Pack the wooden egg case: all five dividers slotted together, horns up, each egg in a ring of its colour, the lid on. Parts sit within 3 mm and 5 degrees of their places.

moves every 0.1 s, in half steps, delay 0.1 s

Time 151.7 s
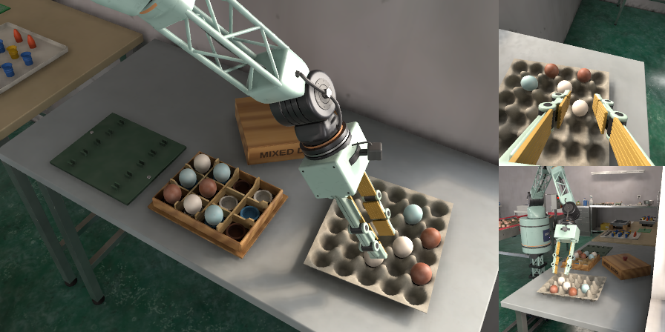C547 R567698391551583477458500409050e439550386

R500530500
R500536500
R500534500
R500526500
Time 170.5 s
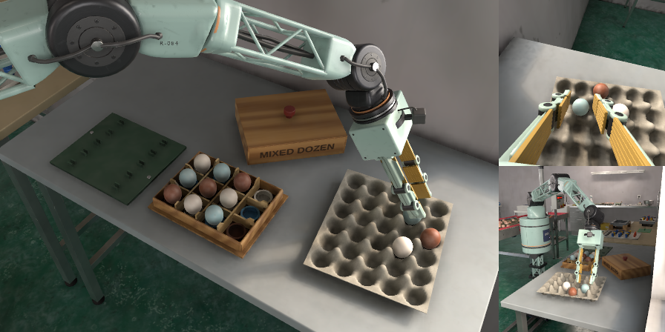C547 R593702418551583477458500409050e447587400

R500530500
R500516500
R500506500
hold
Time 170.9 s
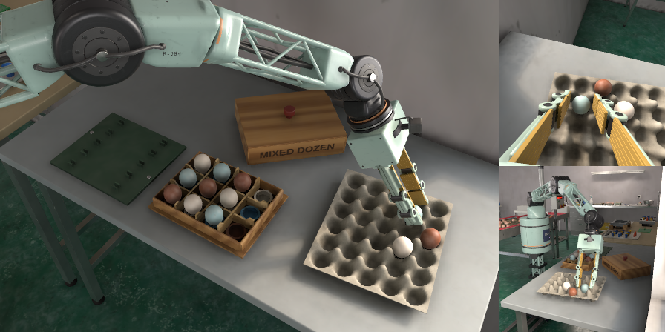C547 R593707418551583477458500409050e448591400

hold
hold
R500500500500500500485
hold
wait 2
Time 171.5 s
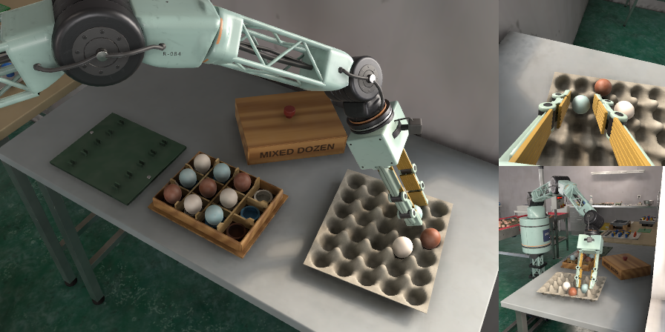C547 R593707418551583477458500409050e448591400

hold
hold
R500500500500500500495
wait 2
R500480500
R498456501
R484422500
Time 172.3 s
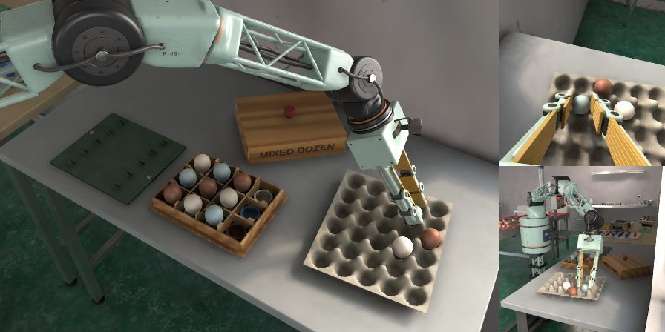C547 R593706418551583477458500409039e448590400

R465412499
R436428500499502503500
R411458502499504503500
R391486502
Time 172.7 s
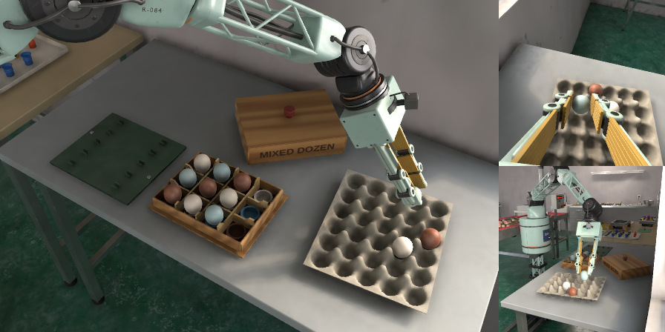C547 R586690418552582478459501409039e442570400

R376494501499506505500
R371500500
R373502499498506508500
R373502499498508508500
